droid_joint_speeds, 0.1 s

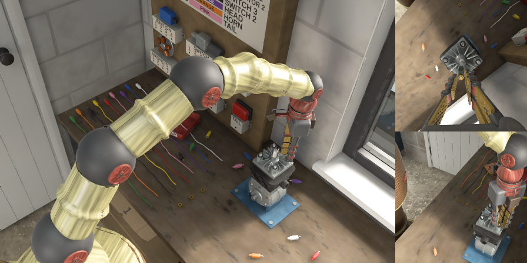R joints 35 35 23 65 0 56 35, 620 -410 259, 1 0 -100, 94 33 1, 20. Torso joints 334. Base. Camera -320 -410 1306, 65 21 -73, 32 -95 2

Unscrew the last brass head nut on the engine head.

[-0.01, -0.02, 0.01, 0.03, -0.03, -0.03, 2.24, 0.85, 0.000, 0.000, 0.000, 0.00]
